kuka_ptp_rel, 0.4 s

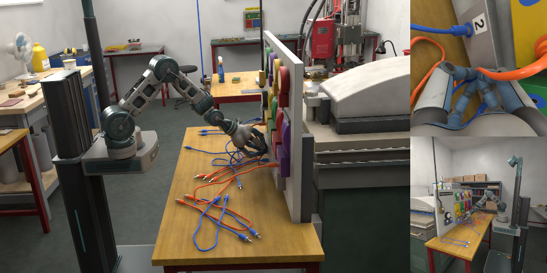R joints 79 -105 42 107 14 -17 80, 640 23 876, 76 12 -63, 41 -85 33, 6, tips 0 -19 153, 9 0 157, 0 6 156, -15 0 153. Torso joints 580. Base. Camera 522 -1462 1522, -8 93 -36, 100 6 -7

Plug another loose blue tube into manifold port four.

PTP_REL {A1 0.59, A2 -0.93, A3 -1.91, A4 1.50, A5 0.46, A6 1.55, A7 1.17}
GRIP(20.2)
SET_thumb({thumb_x 0.0, thumb_y -40.3, thumb_z 27.2})
SET_index({index_x 68.1, index_y 0.0, index_z 57.8})
SET_middle({middle_x 0.0, middle_y 68.7, middle_z 57.7})
SET_ring({ring_x -55.3, ring_y 0.0, ring_z 45.5})
